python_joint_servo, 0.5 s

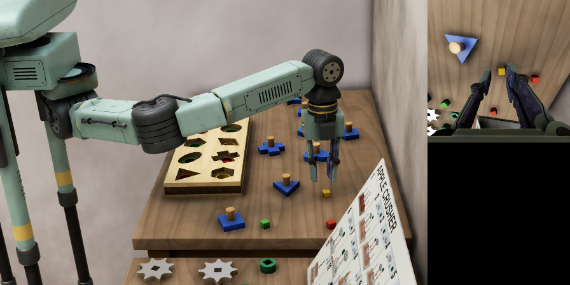R joints 46 99 -83 77 -82 99 -71, 814 -70 61, -1 0 -100, 97 23 -1, 27. Torso joints 591. Base. Camera 830 -1421 751, -17 90 -41, 99 15 -8
arm.servo_j([0.805, 1.735, -1.454, 1.348, -1.426, 1.725, -1.242])
arm.gripper.move(0.027)
torso.move(0.591)
base.move(0.000, 0.000, 0.000)

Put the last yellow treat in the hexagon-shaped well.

arm.servo_j([0.795, 1.721, -1.472, 1.327, -1.449, 1.702, -1.238])
